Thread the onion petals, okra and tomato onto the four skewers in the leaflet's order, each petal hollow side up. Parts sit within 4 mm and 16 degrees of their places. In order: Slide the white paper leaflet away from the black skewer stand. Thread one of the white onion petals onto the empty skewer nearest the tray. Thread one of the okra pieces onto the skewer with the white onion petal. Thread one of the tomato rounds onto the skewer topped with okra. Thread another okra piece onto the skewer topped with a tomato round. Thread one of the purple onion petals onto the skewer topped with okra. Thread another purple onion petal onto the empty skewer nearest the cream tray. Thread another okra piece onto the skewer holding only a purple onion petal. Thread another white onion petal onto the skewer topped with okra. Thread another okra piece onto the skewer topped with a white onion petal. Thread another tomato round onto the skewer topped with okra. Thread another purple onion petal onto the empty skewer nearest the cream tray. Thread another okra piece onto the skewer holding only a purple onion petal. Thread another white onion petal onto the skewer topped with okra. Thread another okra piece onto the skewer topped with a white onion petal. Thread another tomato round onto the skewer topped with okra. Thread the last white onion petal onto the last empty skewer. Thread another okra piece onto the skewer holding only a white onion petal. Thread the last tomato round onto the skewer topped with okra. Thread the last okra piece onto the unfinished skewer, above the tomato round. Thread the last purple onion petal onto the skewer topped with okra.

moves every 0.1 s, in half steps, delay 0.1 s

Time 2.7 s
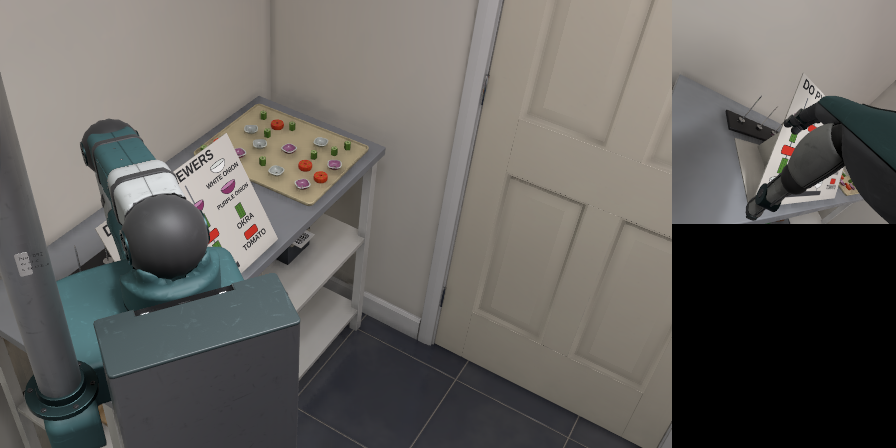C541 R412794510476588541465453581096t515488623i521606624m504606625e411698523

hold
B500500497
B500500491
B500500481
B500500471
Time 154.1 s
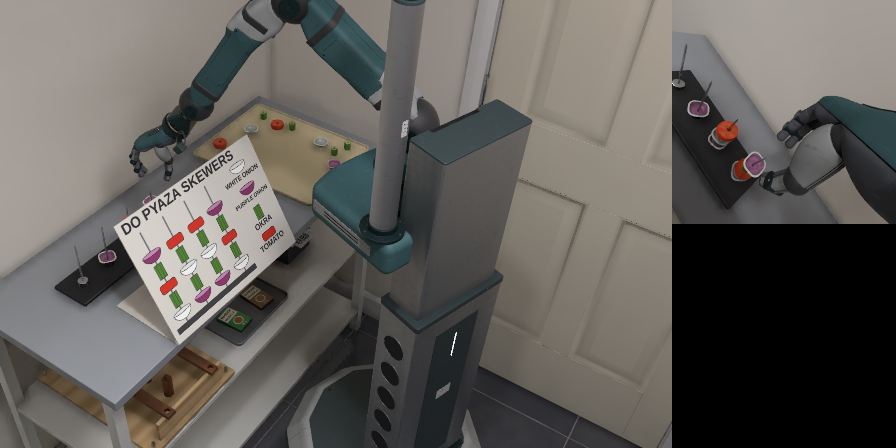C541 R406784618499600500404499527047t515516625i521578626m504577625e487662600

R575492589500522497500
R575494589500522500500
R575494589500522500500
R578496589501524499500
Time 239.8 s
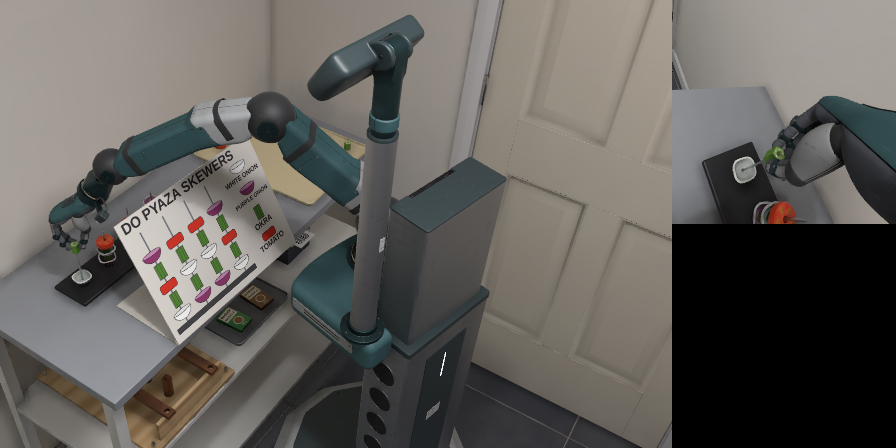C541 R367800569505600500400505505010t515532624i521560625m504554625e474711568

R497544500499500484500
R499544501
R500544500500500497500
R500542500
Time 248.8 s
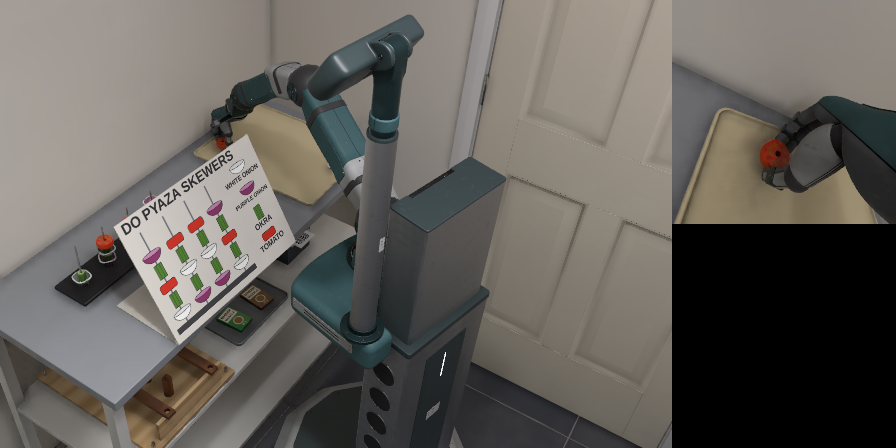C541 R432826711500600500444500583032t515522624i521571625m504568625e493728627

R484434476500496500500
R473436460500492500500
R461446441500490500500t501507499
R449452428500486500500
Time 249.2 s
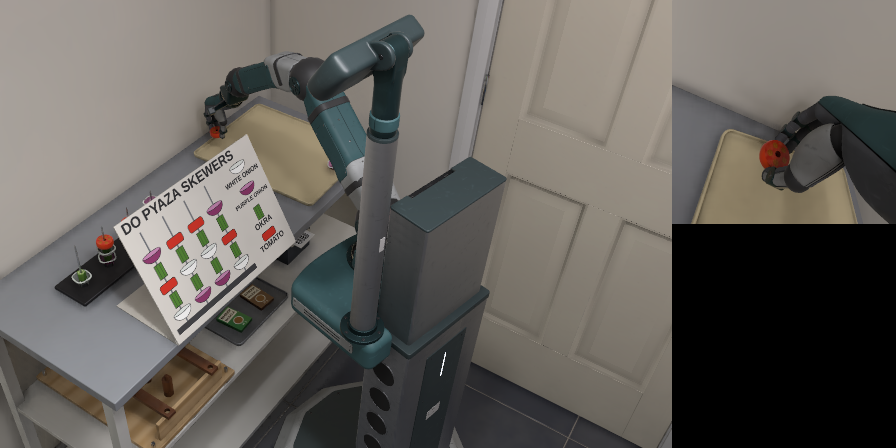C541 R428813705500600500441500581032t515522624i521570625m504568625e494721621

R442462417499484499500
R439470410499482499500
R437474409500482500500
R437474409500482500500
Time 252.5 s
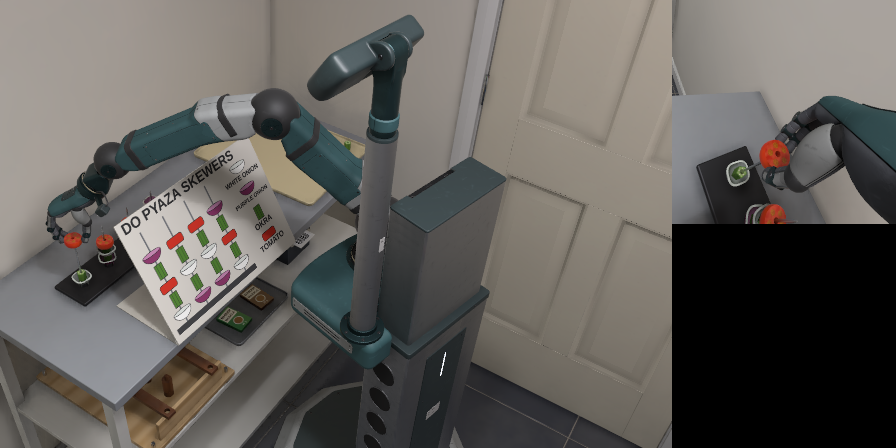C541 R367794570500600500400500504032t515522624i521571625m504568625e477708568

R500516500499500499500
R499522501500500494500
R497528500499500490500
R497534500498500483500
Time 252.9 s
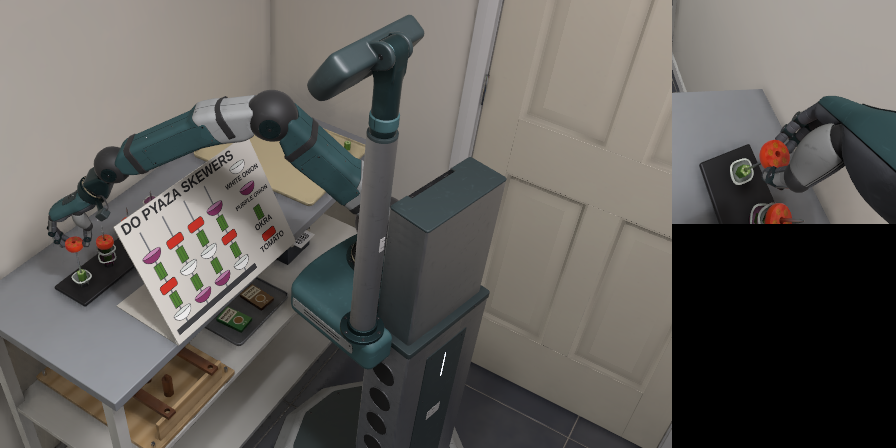C541 R367798569502600500400502504032t515522624i521571625m504568625e476710568

R496536501498500480500
R496540501499500484500
R499542501499500490500
R500540500
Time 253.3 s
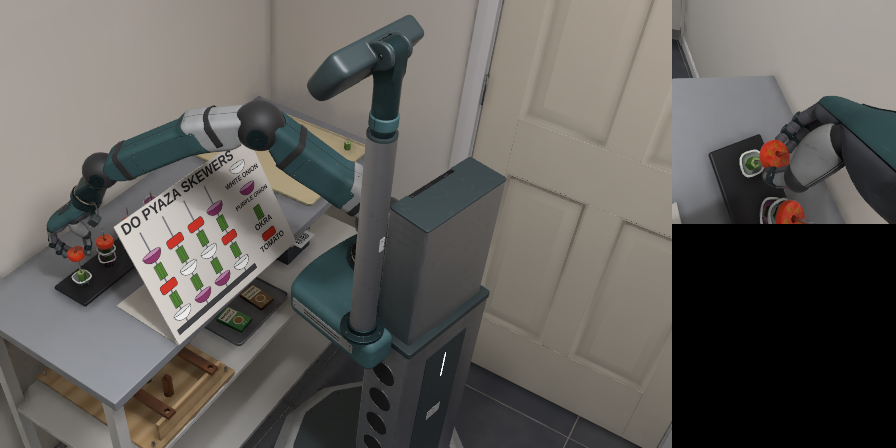C541 R366806569514599499401514505032t515522624i521570625m504568625e470716569

R500536500
R500532500
R500528500
R500522500
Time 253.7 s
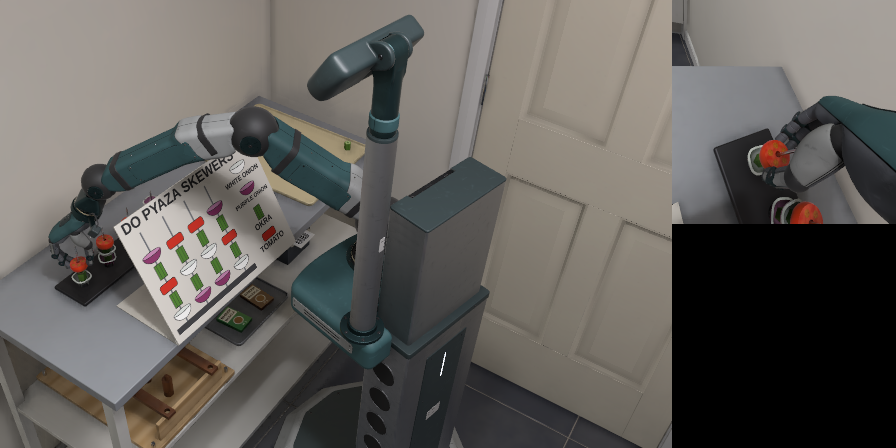C541 R366813569516599499401516505032t515522624i521570625m504568625e467719569

R500512500
R500504500
R500502500
hold
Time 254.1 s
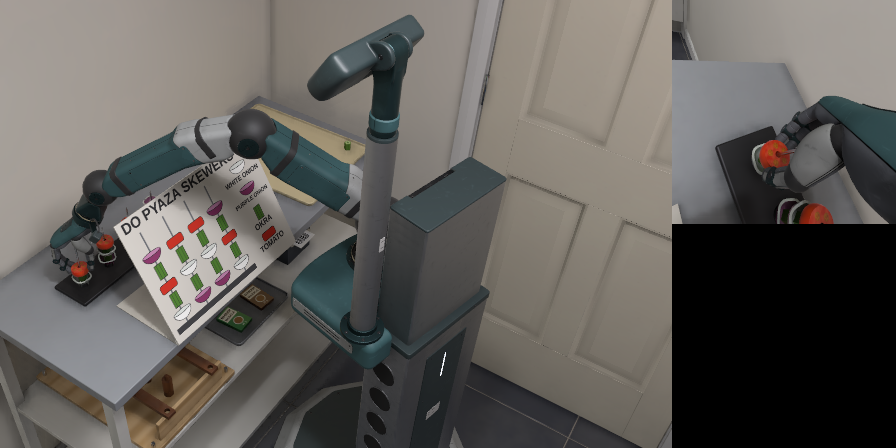C541 R366816569516599499401516505032t514522624i521570625m504568625e466721569

hold
hold
R500498500t501505499i500497500m500499500
Rt500502500i500499500
R500496500t500499500i500501500m500501500
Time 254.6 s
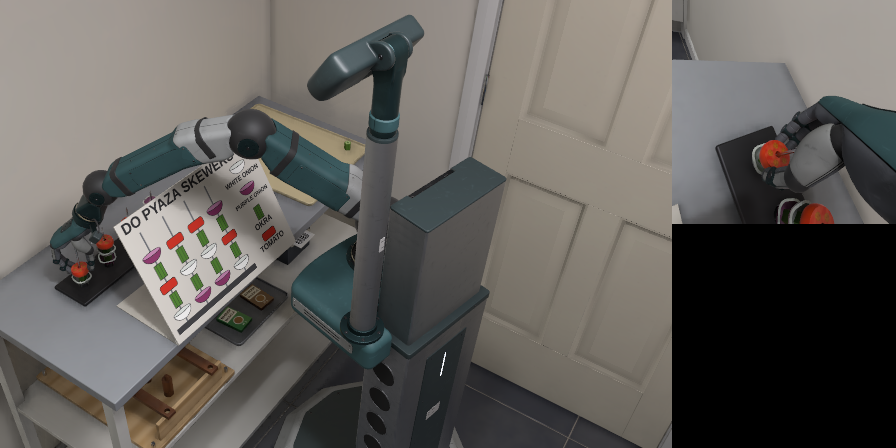C541 R366817569516599499401516505032t514522624i521571625m504568625e466721569

R500492500t500497500i500503500m500503500
R500480500t500495500i500505500m500505500
R501464501500500503500t501494500i500507500m500509500
R503434500499500511500t501496500i500504500m500507500
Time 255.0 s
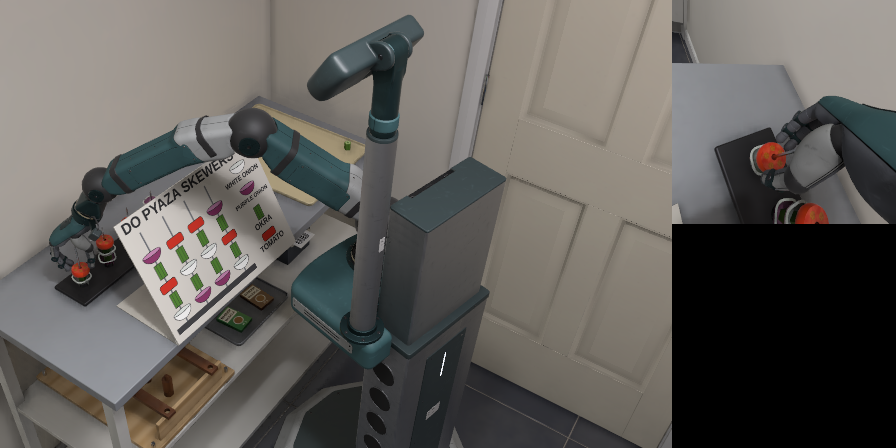C541 R366814569515599499401515505040t514518625i521575625m504572625e466720569

R506408500502500520500t501499500
R507396502500500521500
R509402510501502516500
R517418525500504508500
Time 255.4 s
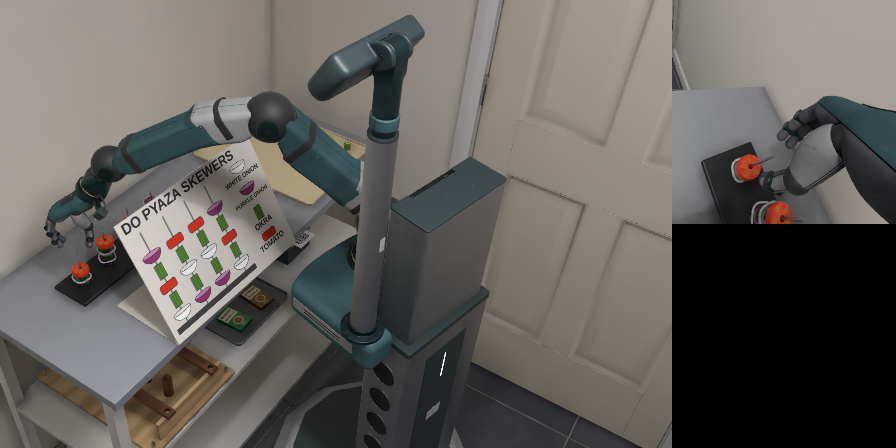C541 R367795570502600500400502505047t515516625i521578625m504577625e475710568

R529436541500506503500
R545460559500510500500
R554478575500514500500
R562492587500518500500
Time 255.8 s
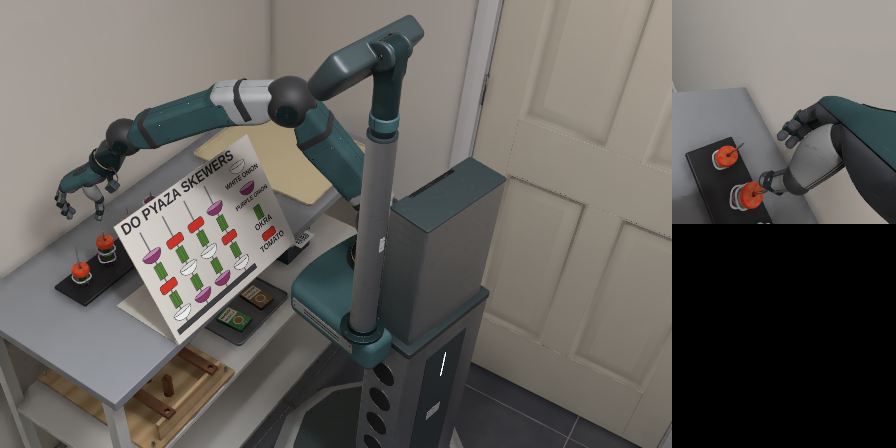C541 R374784579500600500401500511046t515516625i521578625m504577625e485702570

R567498593500518500500
R568500597500520497500
R568502597500520497500
R569504599501520499500
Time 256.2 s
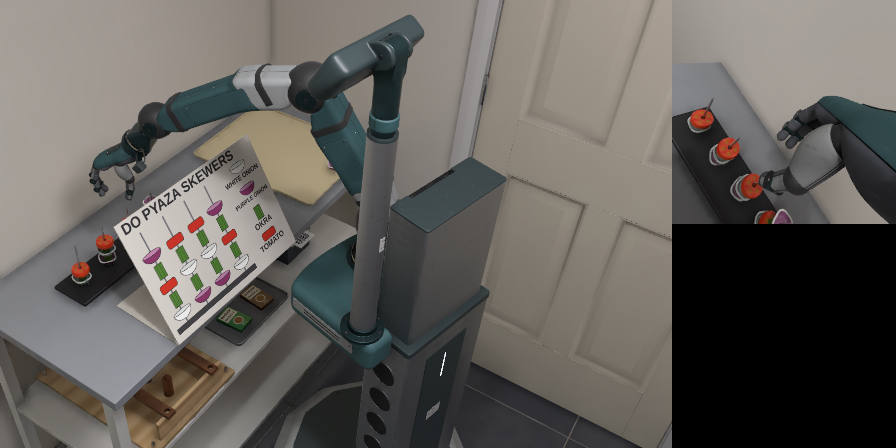C541 R388783598500600500403500525046t515516625i521578625m504577625e495697575

R569504599500522500500
R571504600500522500500
R571508600501522499500
R569508599501522499500
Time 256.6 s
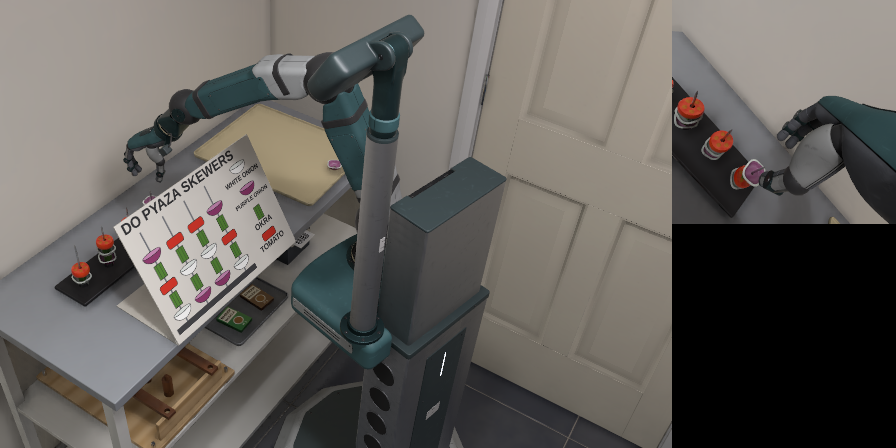C541 R402784617499600500408499540046t515516625i521578625m504577625e503693578

R568508600500524500500
R571510600500524500500
R571512600500524497500
R571514600501524499500
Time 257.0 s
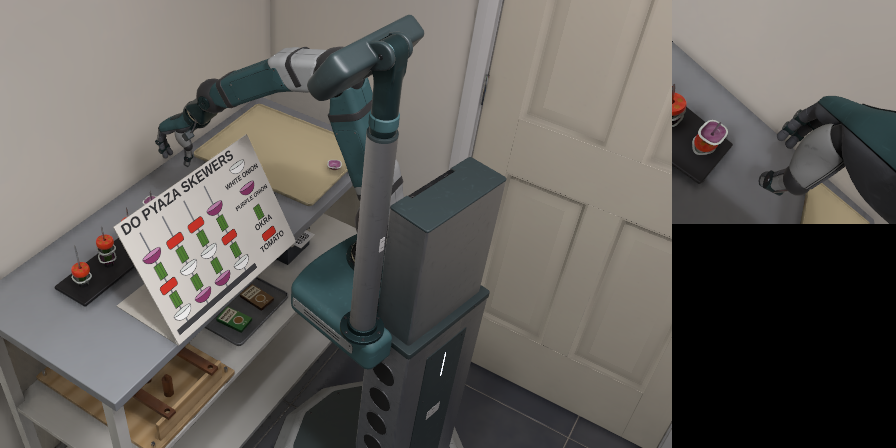C541 R416786637499600500416500555046t515516625i521578625m504577625e508692582

R571516600501524499500
R572518599501524499500
R572520599501524499500
R571522598500524500500
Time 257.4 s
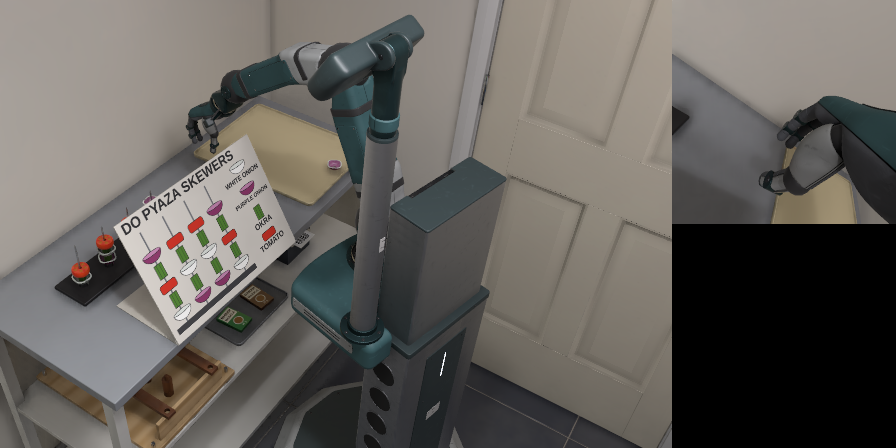C541 R430789657500600500427500568046t515516625i521578625m504577625e510693587

R572524596500522500500
R575526594501522499500
R578526591501522499500
R583528587500522500500
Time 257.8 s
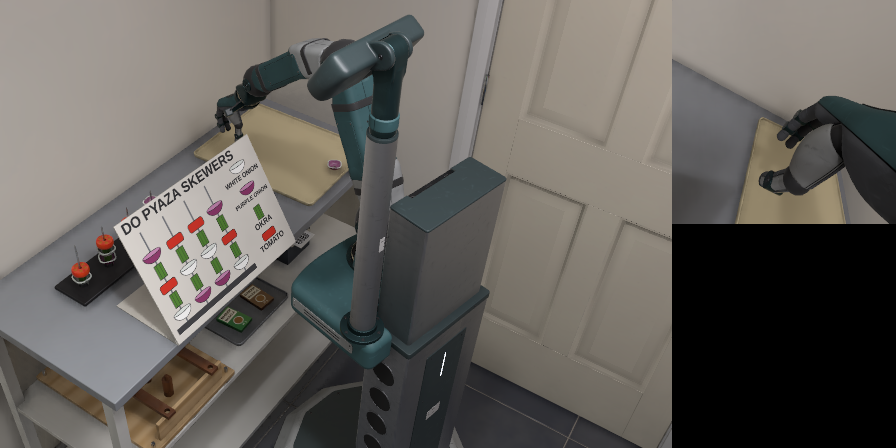C541 R445794675500600499439500579046t515516625i521578625m504577625e511695595

R587528583500522500500
R592526576503522500500
R598526568503522500500
R601524560500522500500
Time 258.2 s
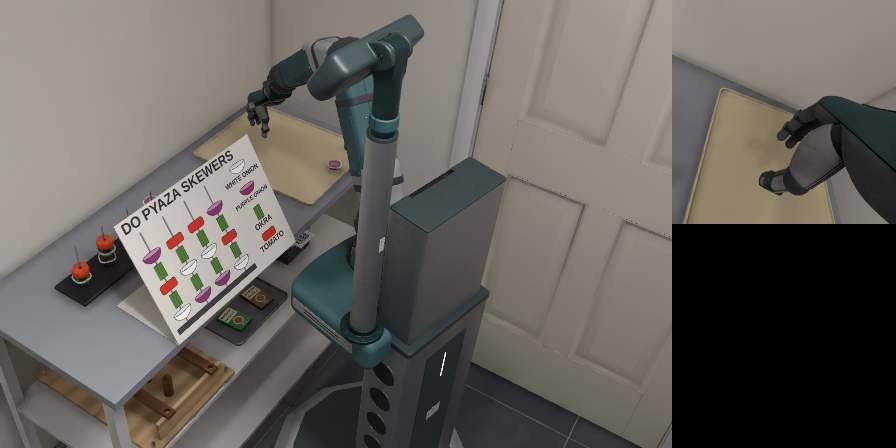C541 R462800692500600500453500588046t515516625i521578625m504577625e513698603

R605526554500522500500
R609524547501522499500
R614524538501522499500
R616526531500522500500
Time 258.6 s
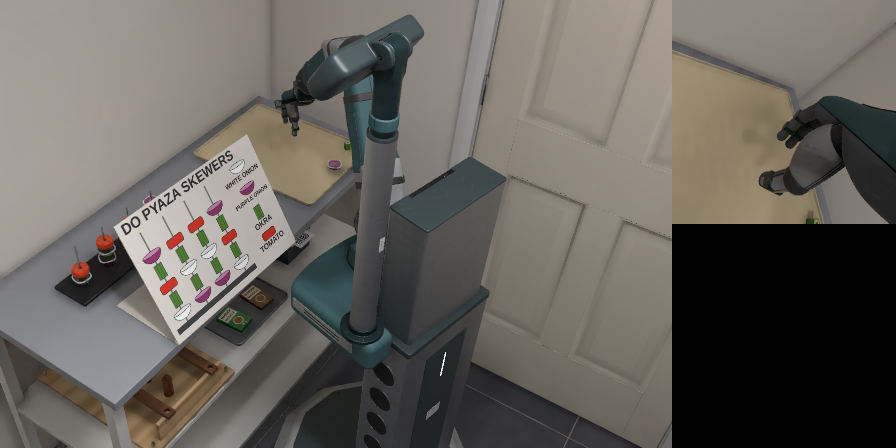C541 R483805702500600500468500595046t515516625i521578625m504577625e519700608

R615526529500522500500
R613530530500522500500
R609534532501522499500
R597538531501518499500
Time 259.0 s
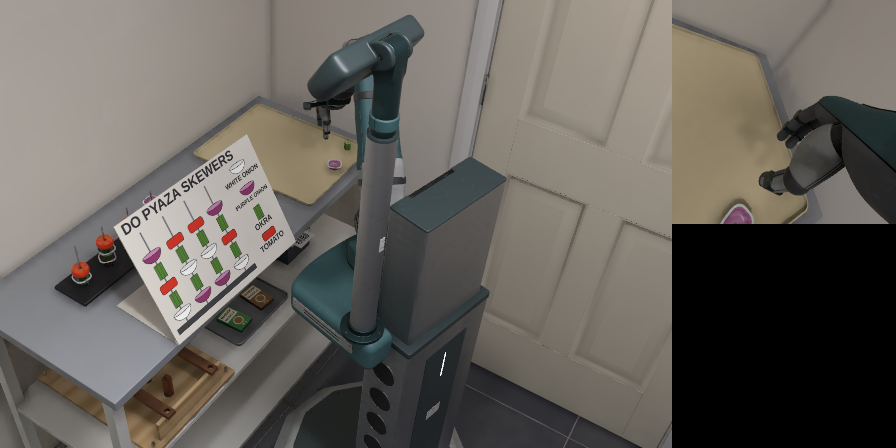C541 R506811708499600500484500599046t515516625i521578625m504577625e525701613

R580538530501514499500
R555534523500510500500
R533526516500506500500
R515512508
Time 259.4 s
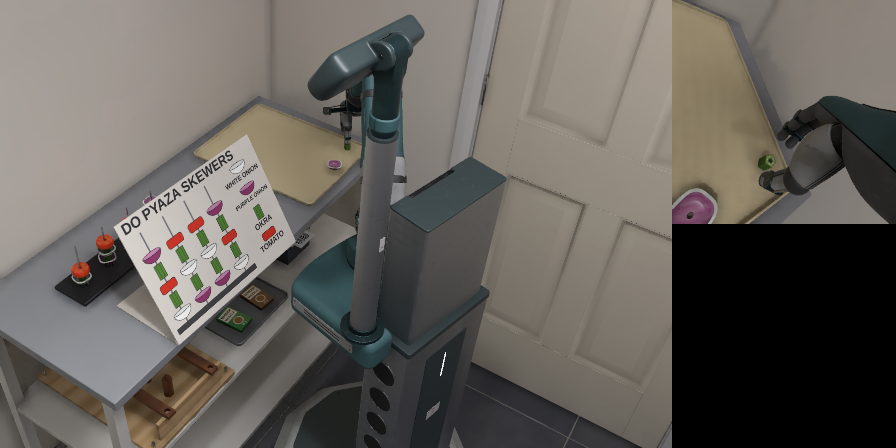C541 R520819713500600500494500600046t515516625i521578625m504577625e530706620

hold
hold
R503500500500500500500
hold
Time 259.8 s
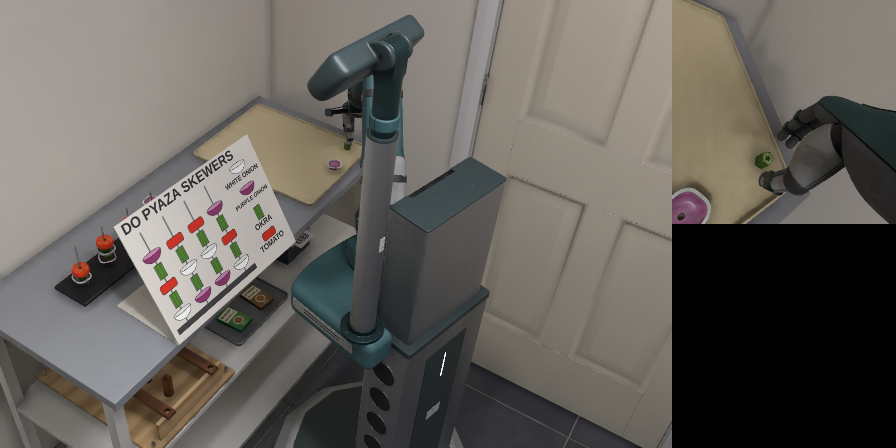C541 R521820714500600500494500600046t515516625i521578625m504577625e531707621

hold
R499506501t500506500i500495500m500495500
R498514504
R497522505t500506500i500495500m500495500
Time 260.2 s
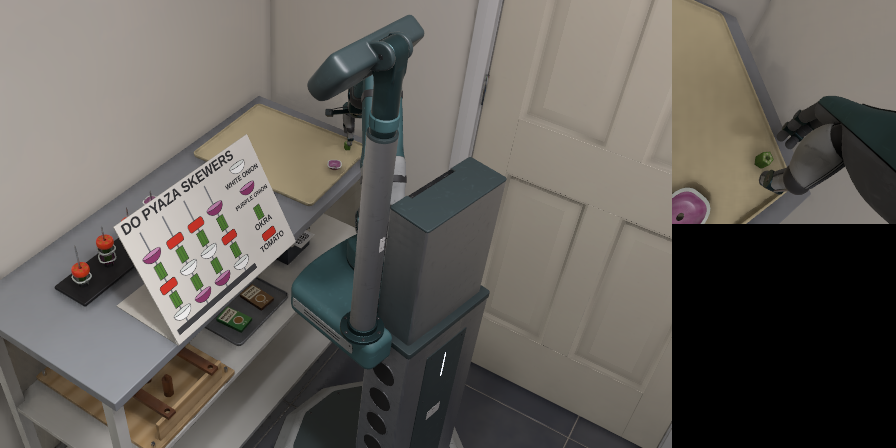C541 R522821714500600500494500600042t515519625i521575625m504575625e531707621

R498526504t500505500i500495500m500495500
R500524503t500504500i500495500m500495500
R501520501t500504500i500495500m500495500
R500514500t500505500i500495500m500495500
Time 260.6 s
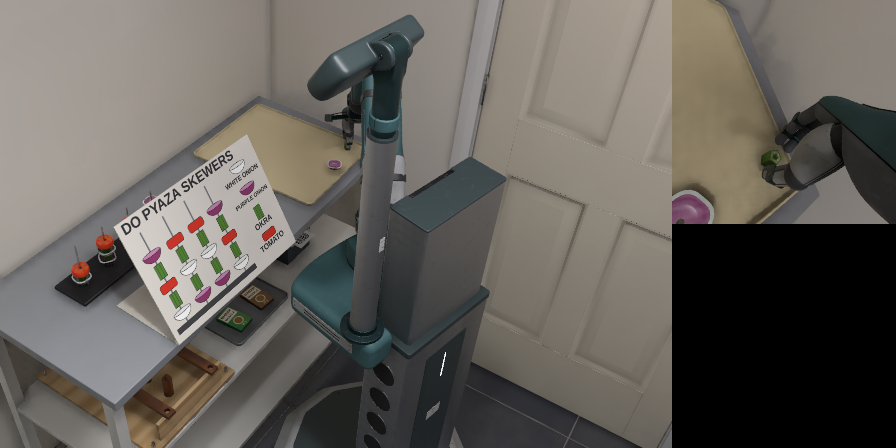C541 R521826715500600500494500600029t516525625i521569625m504569625e531710624

R500508500t500505500i500495500m500495500
Rt500505500i500495500m500495500
Rt499505500i500495500m500494500
Rt499505500i500495500m500494500
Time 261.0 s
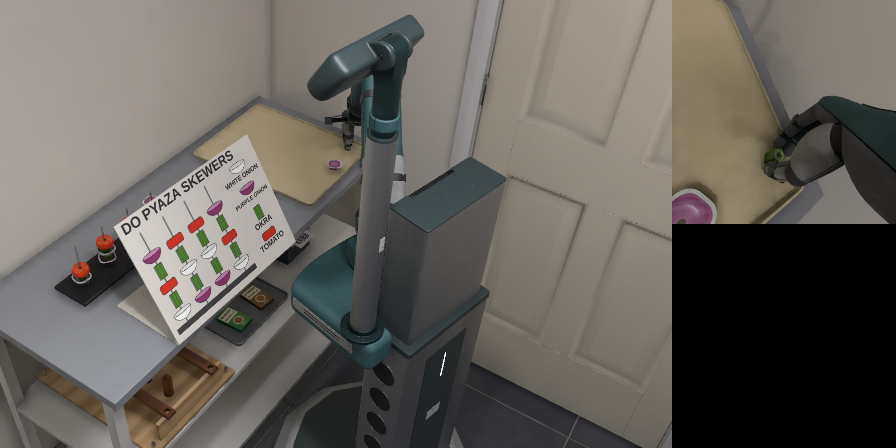C541 R521827715500600500494500600018t516530625i521563625m504563626e531711625

Rt500505500i500495500m500494500
Rt500506500i500494500m500494500
Rt500501500i500499500m500497500
R500498500t501506498i500497499m501499499
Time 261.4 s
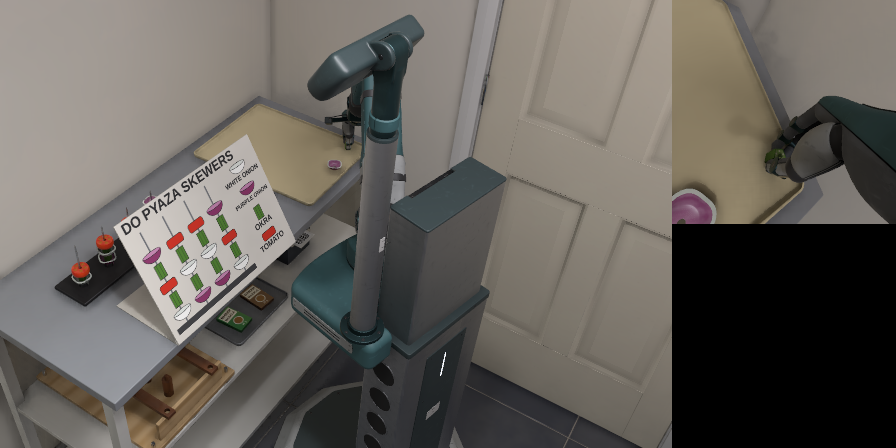C541 R521827715500600500494500600010t515533625i521559626m504557626e531711625

R500486500t501510496i500495497m501498498
R497468500t501512496i499493497
R493446495500498500500m500496498
R485432489500496500500i499493498
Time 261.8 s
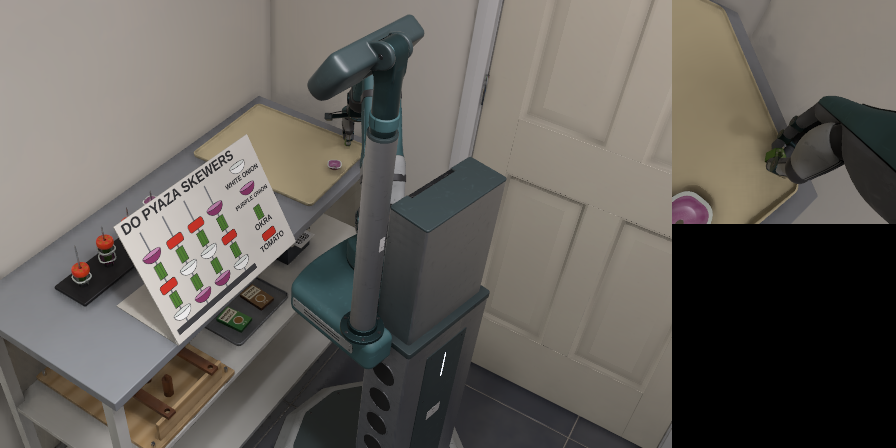C541 R521823715500600500494500600009t515535624i521559625m504558626e531709624

R467428478500494500500
R448432466500490500500
R433438455499486499500
R421444447497482500500
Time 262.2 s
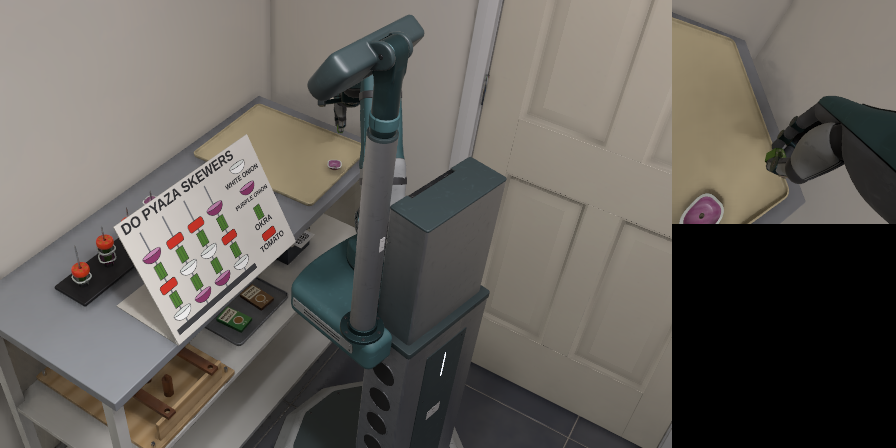C541 R513808710500600501488499599009t515535624i521559625m504557625e529702614

R414452443500482500500
R410458441500480500500
R409460440499480501500
R407462441499480501500
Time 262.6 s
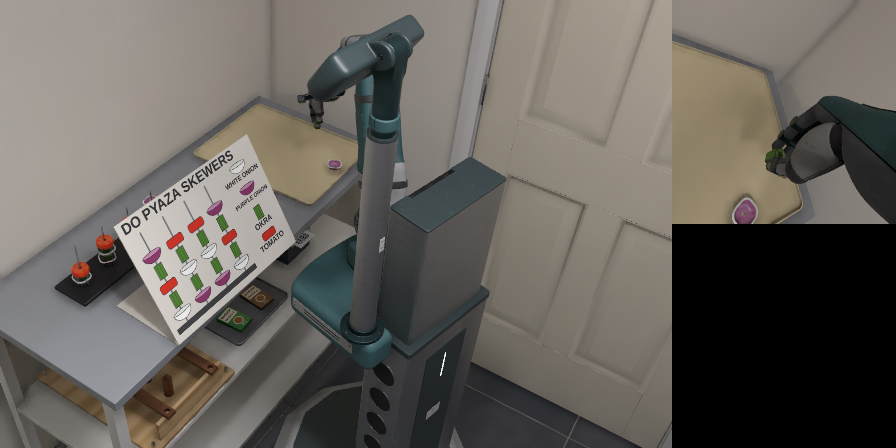C541 R496798698500600501474499597009t515535624i521559625m504557625e525695602

R406462439499478501500
R404462438497476500500
R406462437500476500500
R406462437499478501500
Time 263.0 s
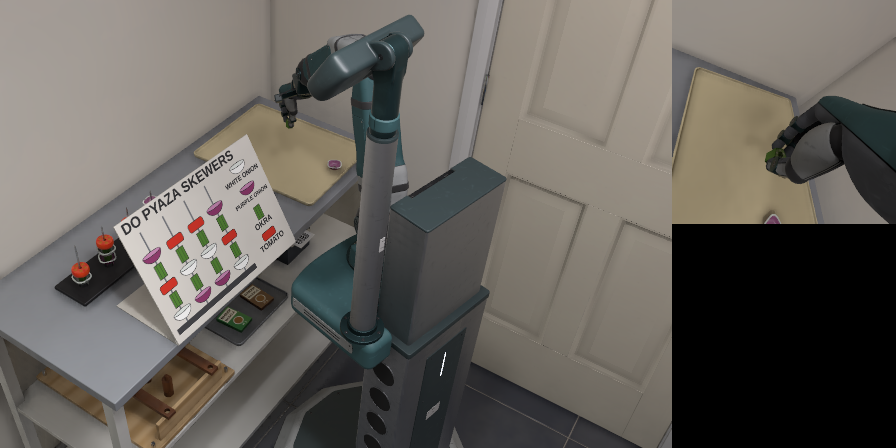C541 R478790685501600500459500591009t515535624i521559625m504557625e523691593

R407464435499478501500
R406466434499476501500
R406468431500476500500
R406470428499476501500
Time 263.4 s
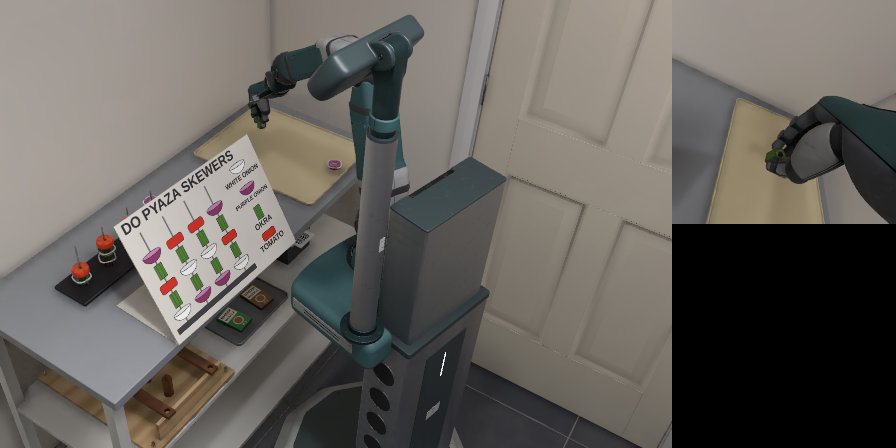C541 R460783672500600500445500583009t515535624i521559625m504557625e522690585

R409474425499476501500
R409478423499476501500
R411484418499474501500
R414488416500474500500
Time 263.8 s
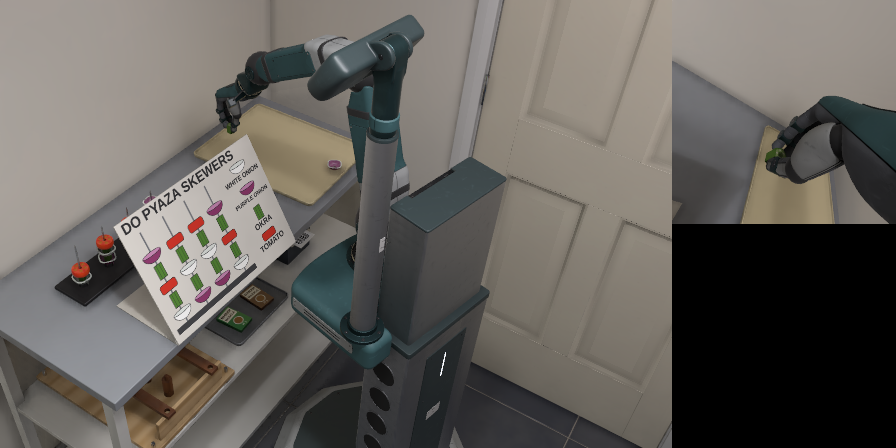C541 R442777658500600500431500572009t515535624i521559625m504557625e520689581

R417494413499476501500
R419502409499476501500t499510497
R422508406499476501500
R423510408500476500500
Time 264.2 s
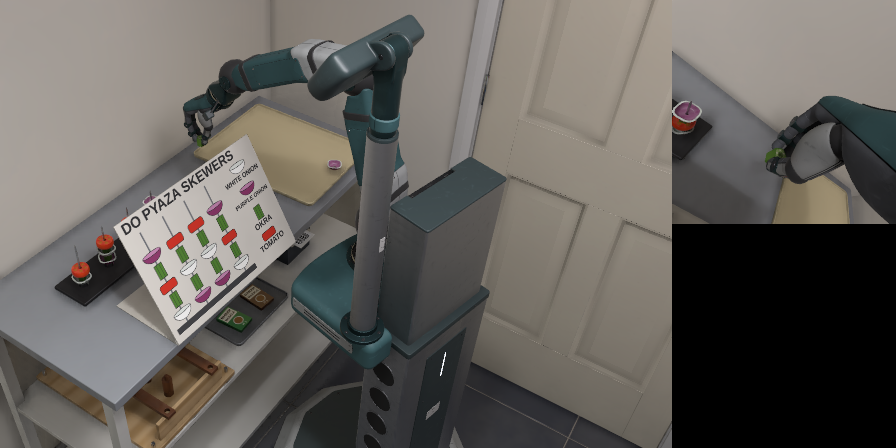C541 R426777640500600500419500559009t515535624i521559625m504557625e517689579

R423512408499476501500
R422512406499476501500
R423514405499476501500
R425516406499476501500
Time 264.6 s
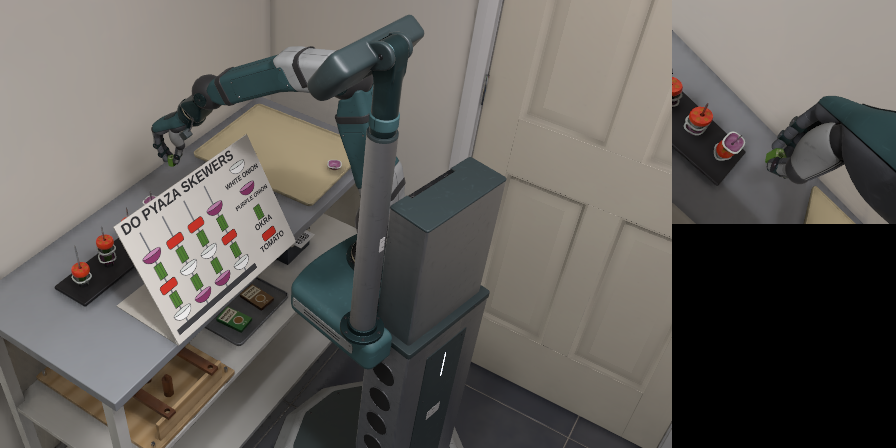C541 R411779622501600500410500544009t514535624i521559625m504557625e512690577

R425518406499478501500
R423516408499478501500
R425516406499478501500
R426518408499480501500
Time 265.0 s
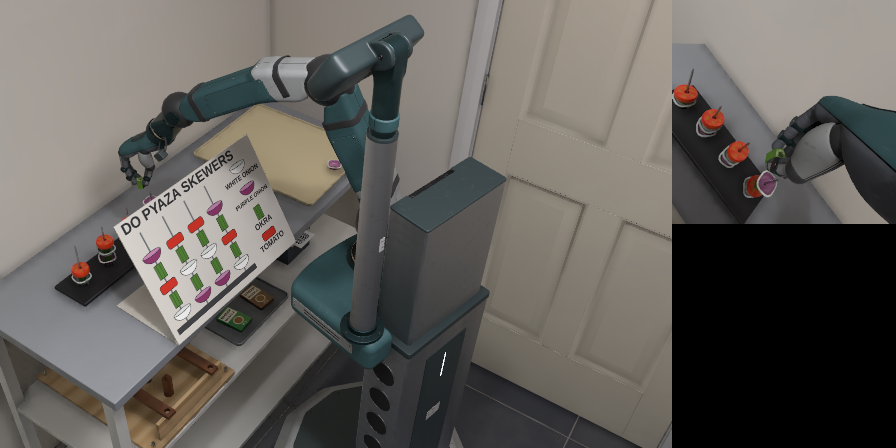C541 R396782604501600500404501529009t514535624i521559625m504557625e503693576

R426518408499480501500
R426518408499480501500
R426520408500482503500
R429520411500484503500
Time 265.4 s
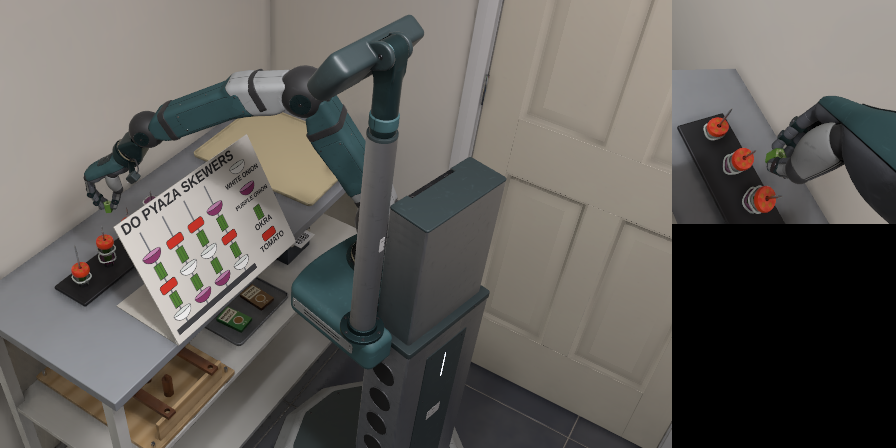C541 R381785586501600500401501515009t514535624i521559625m504557625e492698573

R435522418499486501500t501510497m500496498
R447524432500488500500
R464524454499492501500
R480520475500496503500
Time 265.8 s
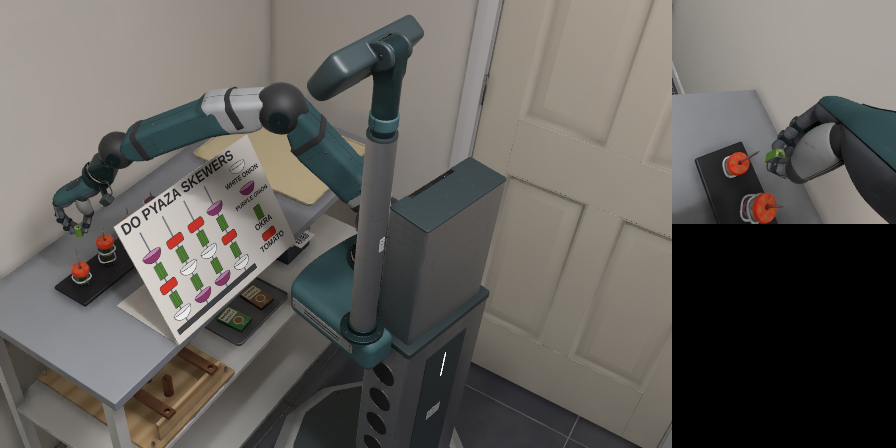C541 R369790571501600500400501505009t515534624i521559625m504557625e481705569

R491512487
hold
hold
hold
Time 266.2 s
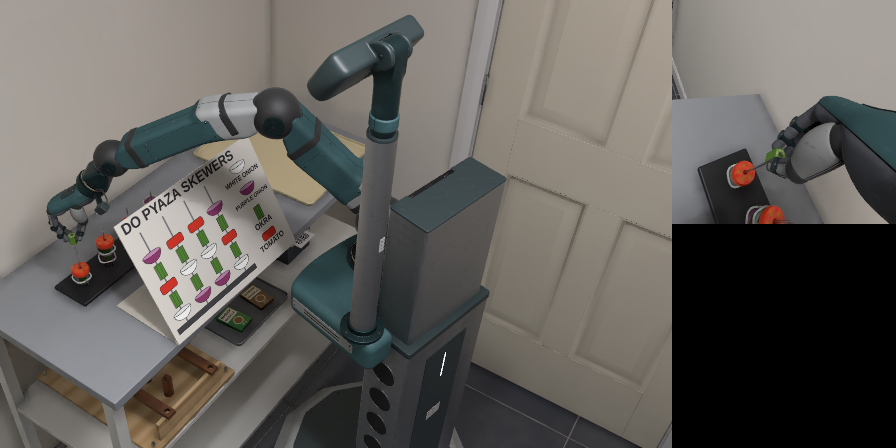C541 R367792569500600500400500504009t515534624i521559625m504557625e478707568

R501506501
R501510501
R501514501
R501518501
R500524500500500497500
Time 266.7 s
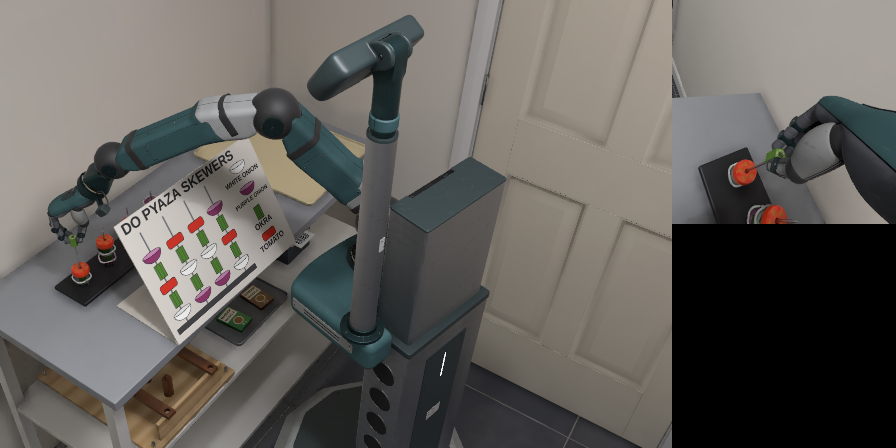C541 R367794569500600500400500504009t515534624i521559625m504557625e478708568

R500528500500500494500
R497532500499500487500
R496538501500500482500
R496540501498500480500
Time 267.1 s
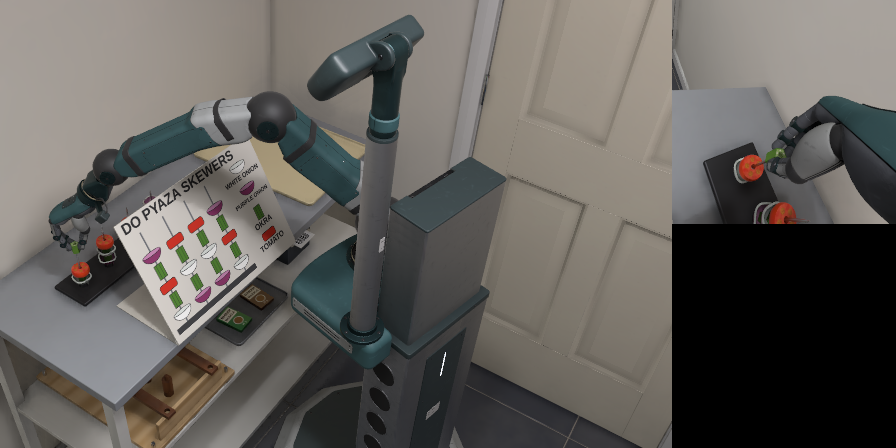C541 R367800569504600500400504504009t515535624i521559625m504557625e474711568

R497538500499500484500
R499534501
R500532500500500497500
R500524500
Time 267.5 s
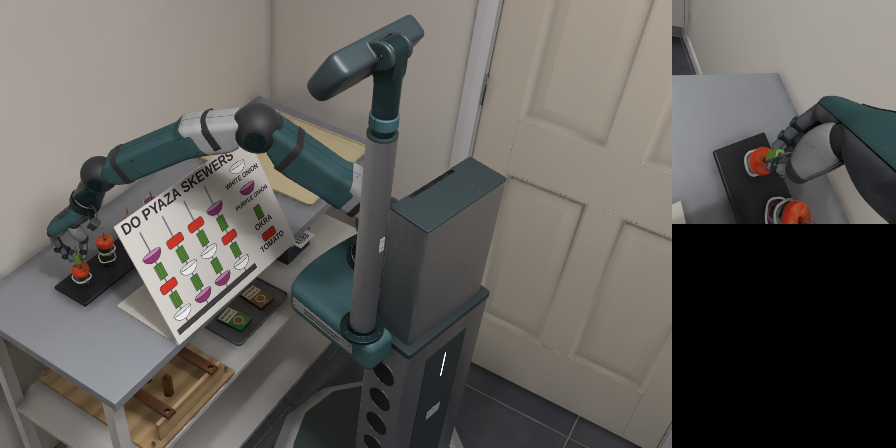C541 R367808569515599499401515504009t515534624i521559625m504557625e469717568

R500516500
hold
hold
hold
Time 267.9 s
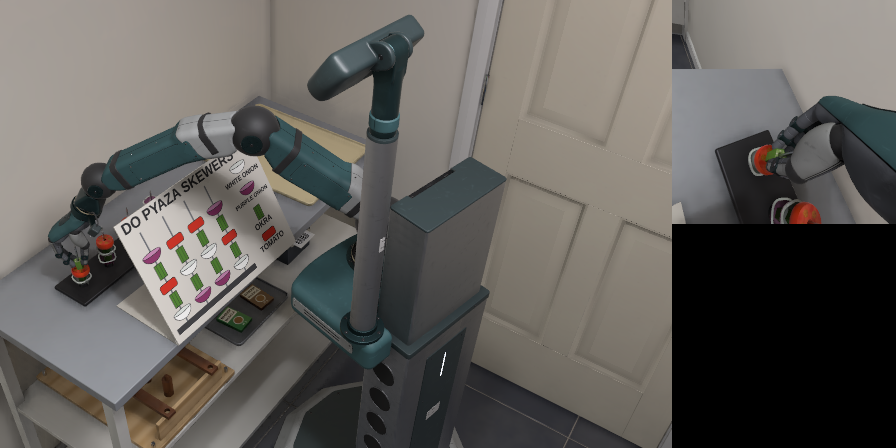C541 R366811569516599499401516504009t515534624i521559625m504557625e468718568

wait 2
Rt500505499i500497499m500498500
R501498501t500501500i500499500m500499500
Rt500498500i500502500m500502500
R500494500t500496500i500504500m500504500
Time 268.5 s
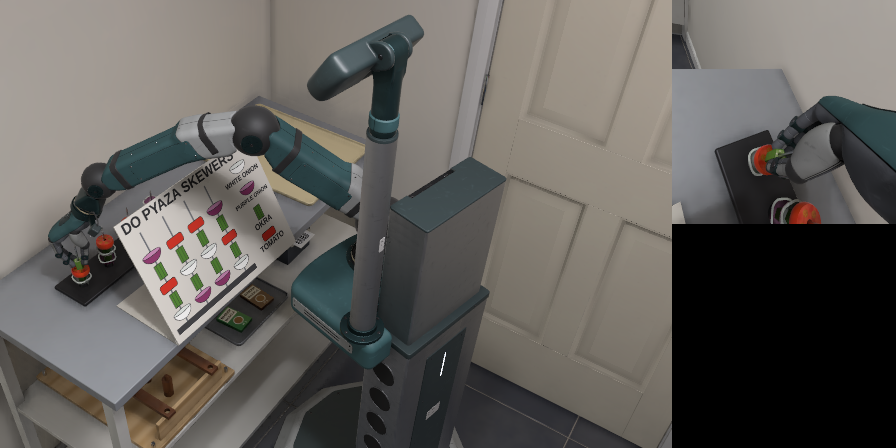C541 R366811569515599499401516504010t515533625i521559626m504557626e468718568

R500480500t500490499i500511499m500510499
R500466500t500478499i500523499m500523499
R503454500500500508500t500478500i500523500m500520500
R503450500502500517500t500485500i500515500m501517500
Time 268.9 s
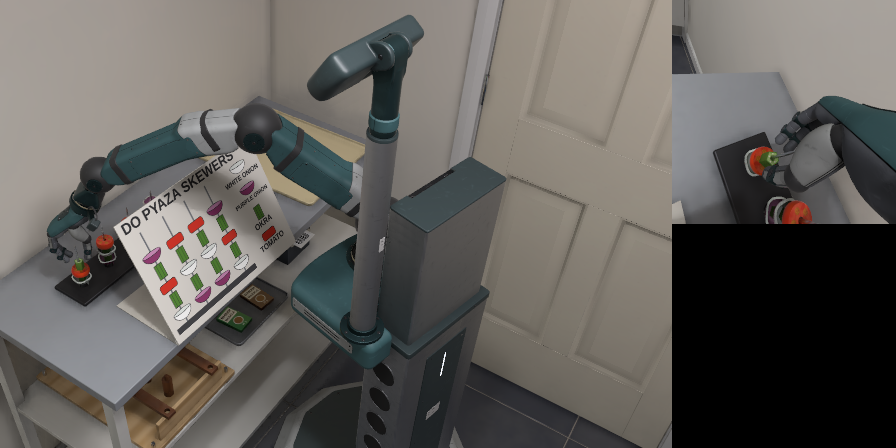C541 R366806569515599499401515504041t515519624i521576625m503573625e469717568

R506446500500500521500
R504446502502500520500i500501500
R508436509501502513500
R517428519500504506500
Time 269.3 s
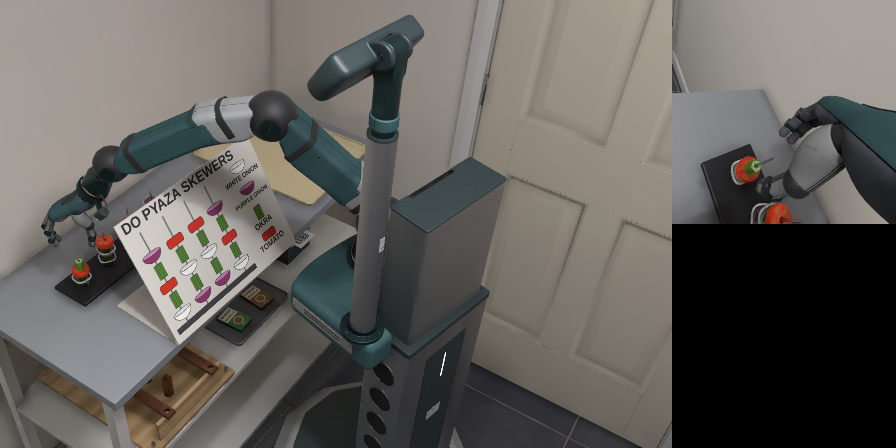C541 R367795569501600500400501504062t515508624i521585625m504585625e476709568

R530436537500506500500
R542454553499510499500
R554476572499514499500
R563490583500516500500
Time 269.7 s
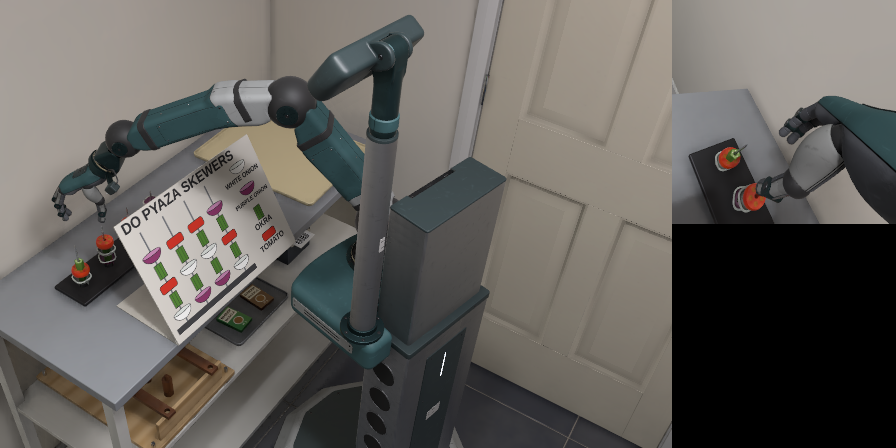C541 R374783578500600500401500510062t515508624i521585625m504585625e485702570

R570498590501518499500
R570500593501518499500
R571500595501520499500
R572500596500520497500
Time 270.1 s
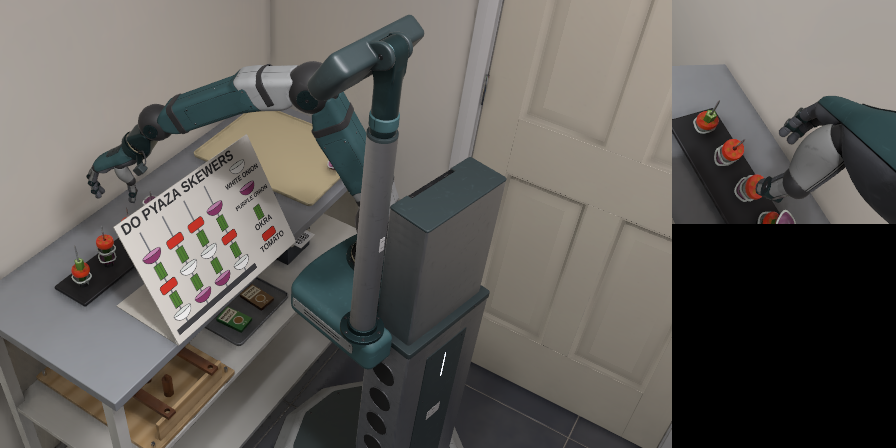C541 R388783596499600500403499523062t515508624i521585625m504585625e495696574

R574502598500522497500
R572504596500522500500
R572502596500522500500
R574502598501524499500
